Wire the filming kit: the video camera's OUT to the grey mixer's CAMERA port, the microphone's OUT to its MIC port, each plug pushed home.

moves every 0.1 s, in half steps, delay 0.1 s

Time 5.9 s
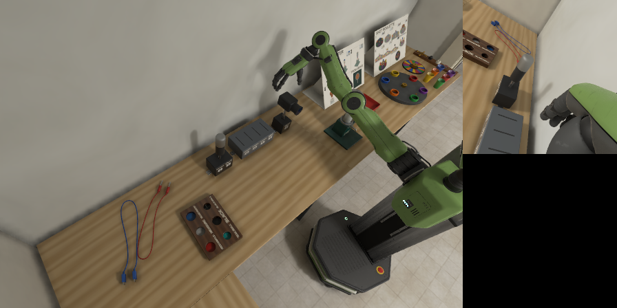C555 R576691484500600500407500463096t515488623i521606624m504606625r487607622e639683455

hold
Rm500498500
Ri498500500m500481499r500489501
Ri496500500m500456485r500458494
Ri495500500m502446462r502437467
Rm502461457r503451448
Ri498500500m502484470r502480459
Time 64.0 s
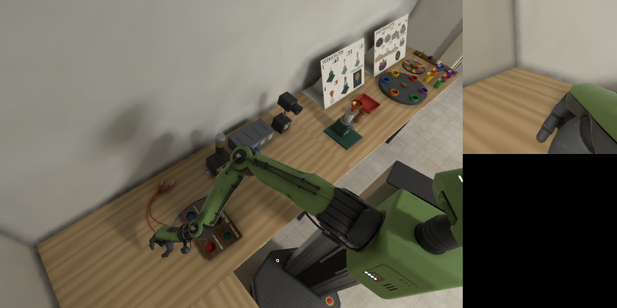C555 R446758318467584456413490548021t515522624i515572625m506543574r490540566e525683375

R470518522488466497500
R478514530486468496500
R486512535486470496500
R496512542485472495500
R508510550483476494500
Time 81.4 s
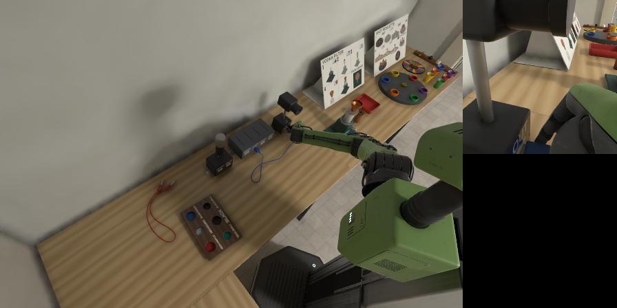C555 R597770487472585544577493563003t508536623i515565627m506545563r490543556e650707413

R479494504
R477494503
R477494503
hold
hold
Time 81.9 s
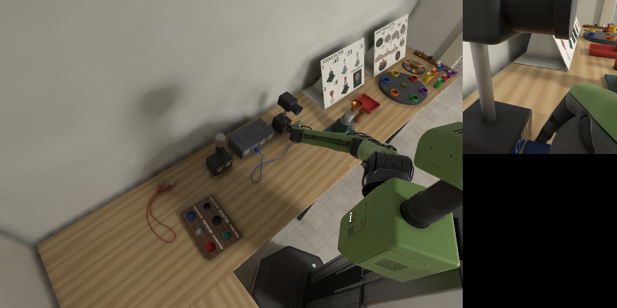C555 R596769487472585544577493563003t510537623i515566627m506545563r490543556e649707413

hold
hold
R481496503
hold
hold
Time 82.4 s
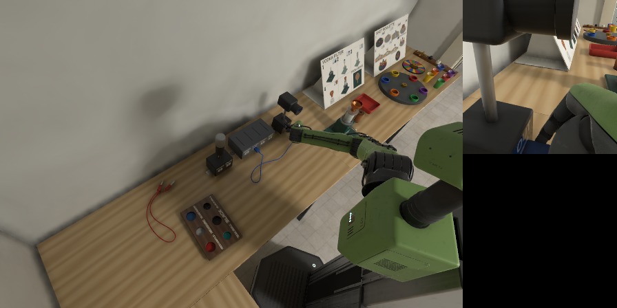C555 R596769487472586544577493563004t511537623i515566627m506545563r490543556e649707413

R480496504
Rt505527488
R479496504
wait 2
R488498503499498502500t502514495i503480494
R493500501500500500500t501500500i500499500
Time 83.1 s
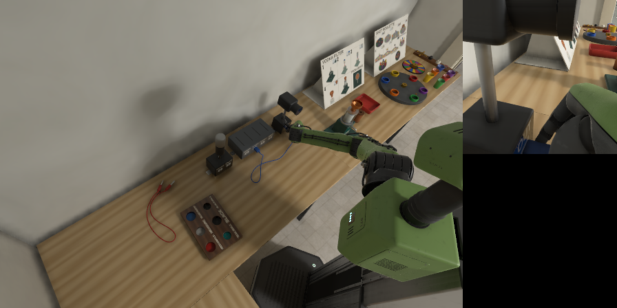C555 R596769487472586544577493563004t511537623i515566627m506545563r490543556e649707413

Rt500499500i500501500
R496498500t500497500i500502500
R512482488504500500500t500496500i500501499
R527462470509500495500t501491501i500503499m500500502r500499502
R533444440510498487500t503489501i501504498m500499505r500499505
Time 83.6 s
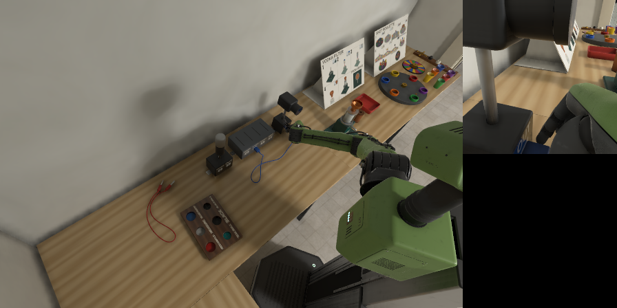C555 R597767485473585546578491562010t510533623i514571627m506545563r490543556e650706413

R529434416507494475500i501502499m500499504r500498506
R518434403498490462500t503494500i501500499m500499507r500498506
R506440404490486454500t502497500i500498500m500500506r500499505
R500454421486488458500m500500505
R500466445488492468500
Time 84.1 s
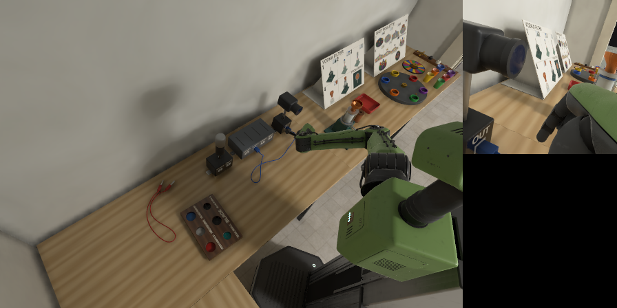C555 R603751463494589544566470569021t514522624i515573625m506543572r490540565e659696416

R502482472492496483500
R500494489
hold
hold
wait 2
B500500502
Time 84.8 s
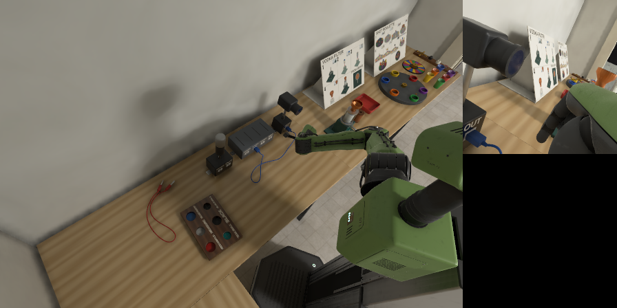C555 R603748458503592540561467572021t515522624i515572626m506543574r490540566e659697416

B500500508
B500500518
R498498499m500500501 B500500529
R496498500 B500500539
B500500548
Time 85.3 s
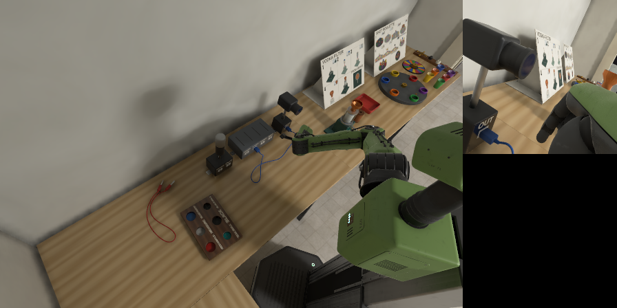C555 R597748457501592540558467575021t515522624i515572626m506543574r490540566e654697417

B500500556
B500500563
B500500569
B500500575
R499498497 B500500579
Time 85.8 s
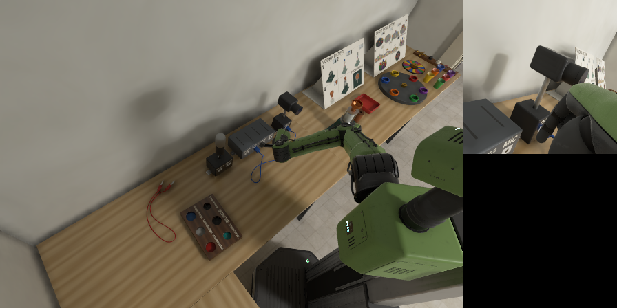C555 R566748448492592539541467585021t515522624i515572626m506543574r490540566e630698421

B500500581
R499500497 B500500583
B500500584
B500500584
B500500582
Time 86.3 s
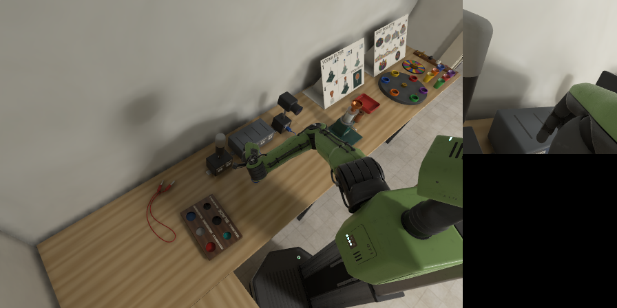C555 R527748424481592535514467593021t515522624i515572626m506543574r490540566e596698417

B500500579
B500500574
B500500569
B500500562
B500500554
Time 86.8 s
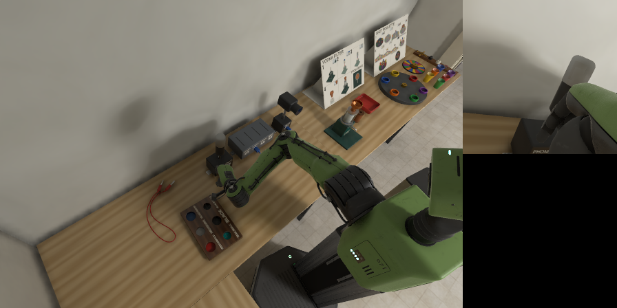C555 R498748392472592529488467594021t515522624i515572626m506543574r490540566e567698404

B500500546
R502500501 B500500537
B500500528
B500500518
R501500503
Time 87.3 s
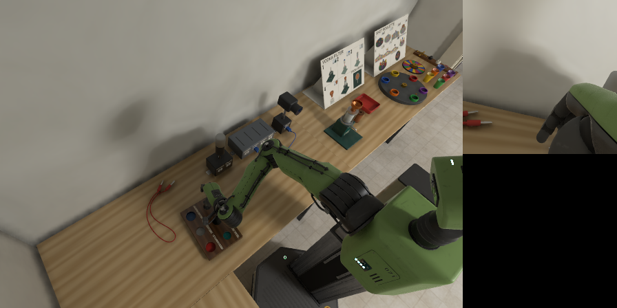C555 R486748370468592524473467591021t515522624i515572626m506543574r490540566e552698394

hold
hold
hold
hold
hold
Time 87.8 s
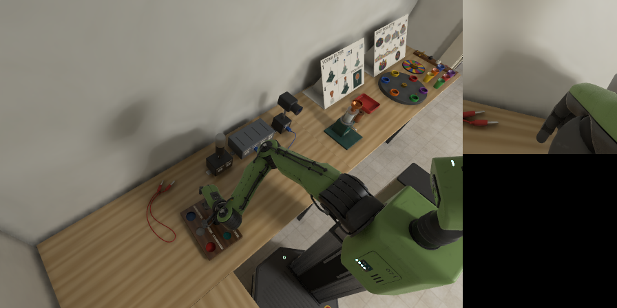C555 R485748369467592524472467590021t515522624i515572626m506543574r490540566e551697393

R500504500
R500516500e500516500
R500534500e500534500
R501546498e500546500
R501544498e500546500
R501536498e498538499
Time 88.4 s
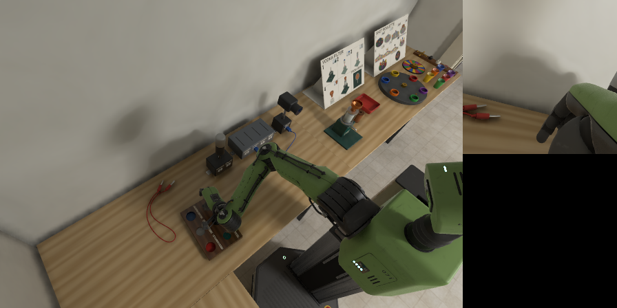C555 R486754369467592524472467590021t515522624i515572626m506543574r490540566e551703393

R501518498e498522499
hold
R500498500
hold
hold
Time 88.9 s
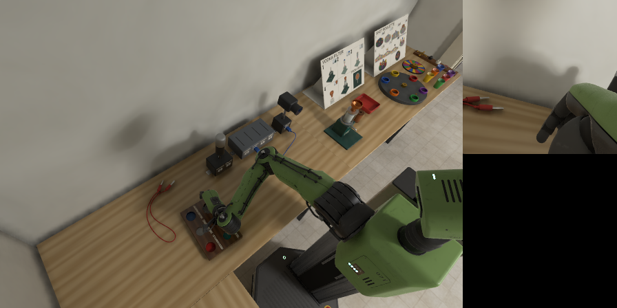C555 R486758369467592524472467590021t515522624i515572626m506543574r490540566e551708393

R480502506504498495500t500502500i500497500
R457504513508494488500t500504500i500495500
R433506522514490480500i500495500
R418504531515488472500i500496499
R414502536516488470500t501510498i501489497m500500498r500500498
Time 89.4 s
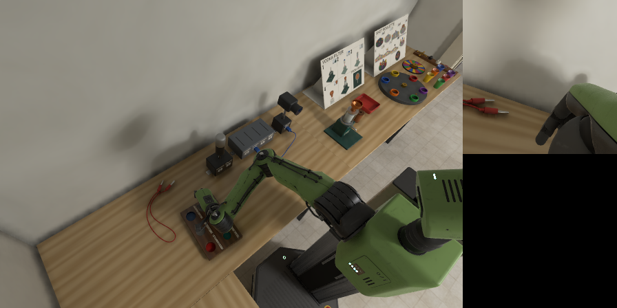C555 R478759372474593527466465587015t515525624i515568626m506543574r490540566e548710390

R418498540514486469500t500501500i500497500m500501500r500500501
R424496542513486466500t501506499i501493499m500500498r500500499
R430496543511486466500t499496501i499506501m500500501r500500501
R436500544509484467500t500497501
R443502544507482466500i499506501
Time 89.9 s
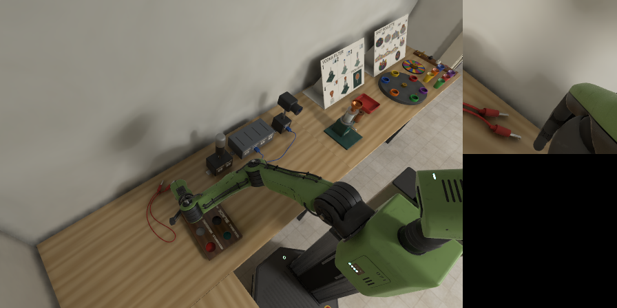C555 R458759382499593537446468578006t515531623i516561624m507543573r490540565e537713380

R451504541505480465500
R456506539503480464500
R462516536499478464500
R468526532498476466500
R480536520495478476500
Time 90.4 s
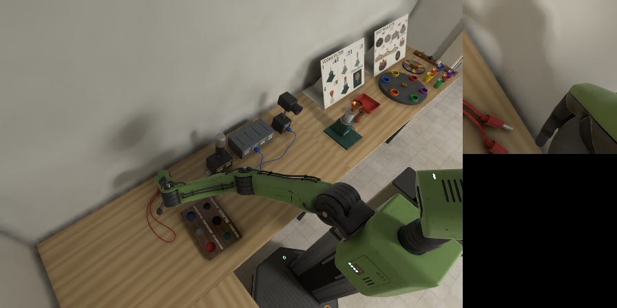C555 R446761393522589541426488566013t515527624i515567625m507543574r490540566e527711370

R489538510495482487500
R495526502496490494500
hold
hold
R501500498
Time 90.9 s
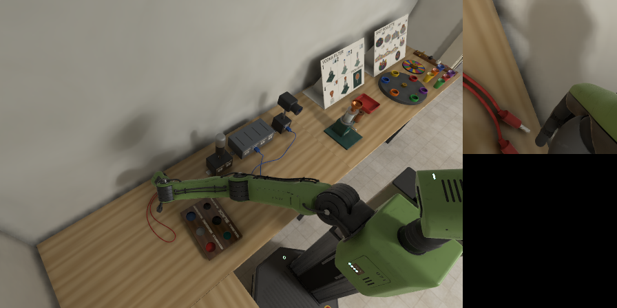C555 R443768396529587541417501556013t515527624i515567625m507543574r490540566e522710364

R500502500t500502500
R497508497498500504500t500501500i500499500
R494514493496502505500
R494522493493502506500
R494526493493500506500
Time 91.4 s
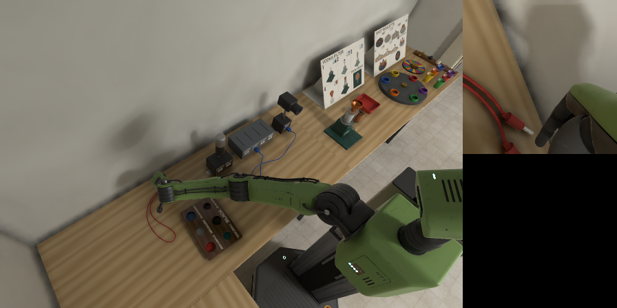C555 R442770395527588539418500557012t515528624i515566625m507543574r490540566e522710363

R496528494
R499524497497498503500
R500520500497500503500
R500516500497500503500
R501510498
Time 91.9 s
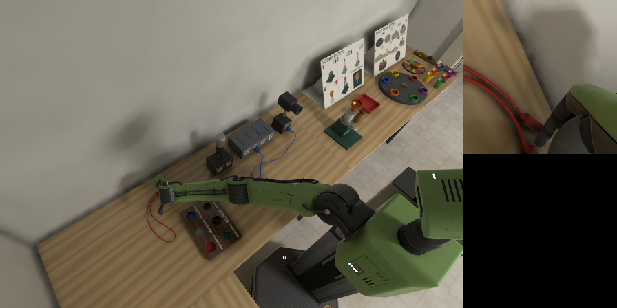C555 R442776394524590535417500556012t515528624i515566625m507543574r490540566e522711361

hold
hold
hold
Rt501505500i500495500
hold
Rt501505500i501494500
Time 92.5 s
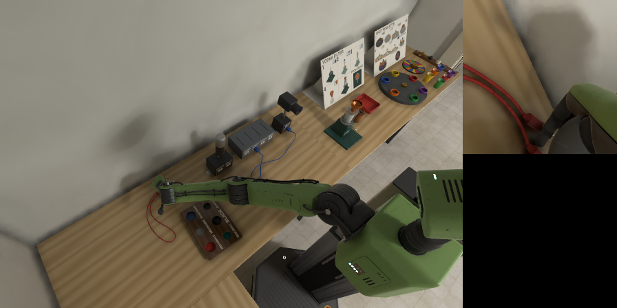C555 R441777394523591535417499556011t514528624i515566626m507543574r490540566e522711360

Rt501505500i501493500
Rt501505500i501493500
Rt500504500i501491499
Rt500505500i501490499
Rt500504499i501491498
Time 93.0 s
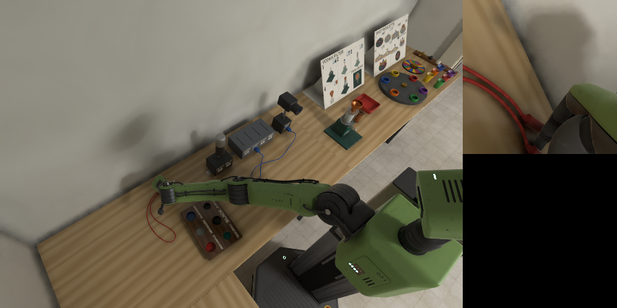C555 R441777394523591535417499556002t515535625i515562627m507543574r490540566e522711361

Rt501509496i502487495m500500498r500500498
Rt502514494i503482493m500500497r500500497
R503504499t502515494m500500497r500500497
R503500499501500498500m500500497r500500497
R501494498m500500497r500500497
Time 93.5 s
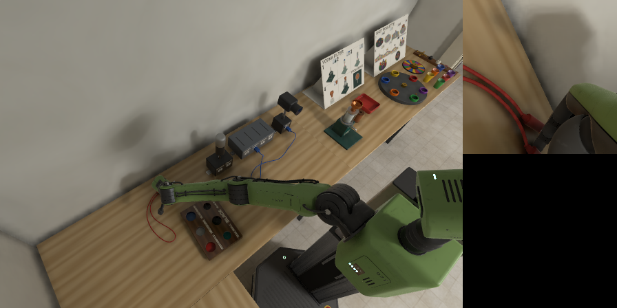C555 R441777394523591535417499556000t515536624i516559626m507543571r490540563e522712361

R500482500503500497500m500500497r500500497
R500472500503502497500t501510497i502487496m500500497r500500497
R500470500503502497500t500506498i501491497m500500497r500501497
R500476500503500497500t501507498m500500497
R500486500m500501498r500502499
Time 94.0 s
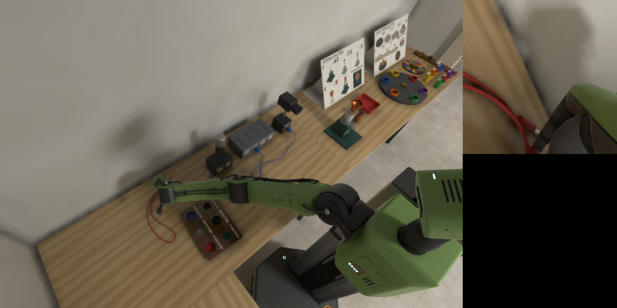C555 R441772394525590537418499557001t515535624i516559626m507544567r490541558e522711362

Rt501509498i501492498
hold
hold
hold
R501500498
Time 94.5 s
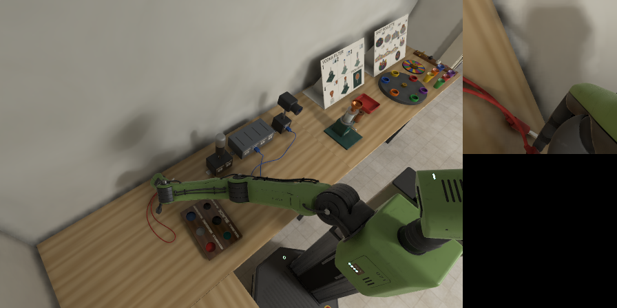C555 R441771394525589538418499557002t515535625i515559627m507545565r490543557e522710362

hold
R501500498
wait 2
R503488497504496500500
R509478495511490500500
R517476492519478502500
R525482487523466504500
R529492485523456504500i502490497r500500501
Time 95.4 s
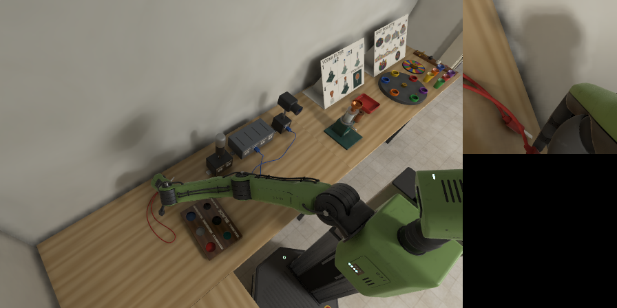C555 R443767393521586546413495550002t515535625i515559627m507545565r490543557e527712368

R527504484519452502500t501510497i502489497r499500500
R518512484515450500500t501512496i502487496m500500499r500500499
R513516486512448499500t501513495i502486495m500500498
R506520487507446499500t501515495i502485495
R502520490505446498500t501513496i502487496
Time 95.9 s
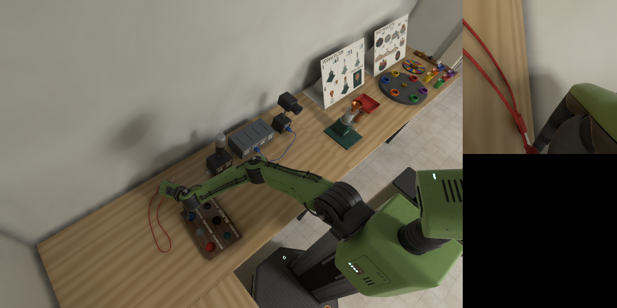C555 R448767390495577564401488507001t515536624i516559626m507545564r490543557e540710385

R499520493503448497500t501515495i502486495
R498520495502448496500t502516495i503484494r500501499
R500518496501446494500
R504516495499446493500t502515495
R508510497497448492500t501515495
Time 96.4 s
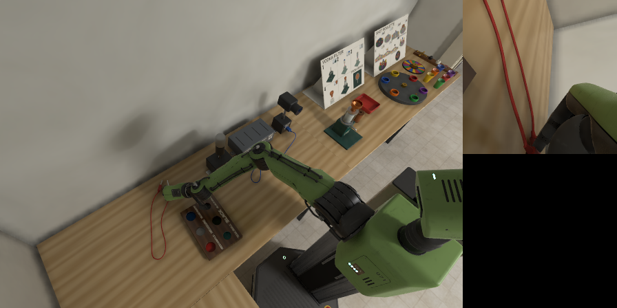C555 R447772388467575557409492459001t516536624i516558626m507545563r490543556e544700394

R512506499496448489500
R514502498496448489500
R518498499496450489500
R522494501494450489500
R528490502494450489500
